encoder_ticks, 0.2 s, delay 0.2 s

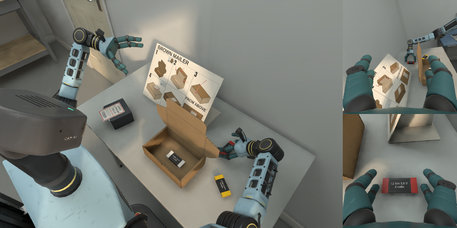R joints 51 24 -40 55 87 -78 15, 598 -116 38, 5 70 -71, 100 -8 -1, 95, tips 19 -55 131, 19 56 131, -19 55 131, -19 -55 131. L joints 27 50 19 95 121 -90 26, 474 315 382, 35 -92 -16, -90 -29 -33, 112, tips 19 66 131, 19 -66 131, -19 -66 131, -19 66 131. Torso joints 647. Base. Camera 109 -294 852, 42 47 -77, 70 -71 -5
2627,2316,1596,2673,3036,1163,2217,95,19,-55,131,19,56,131,-19,55,131,-19,-55,131,2359,2620,2265,3128,3429,1027,2343,112,19,66,131,19,-66,131,-19,-66,131,-19,66,131,647,0,0,2048

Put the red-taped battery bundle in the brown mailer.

2622,2307,1593,2660,3031,1175,2208,28,19,-22,129,19,8,124,-19,7,124,-19,-7,124,2359,2620,2264,3127,3429,1027,2343,112,19,66,131,19,-66,131,-19,-66,131,-19,66,131,647,0,0,2048
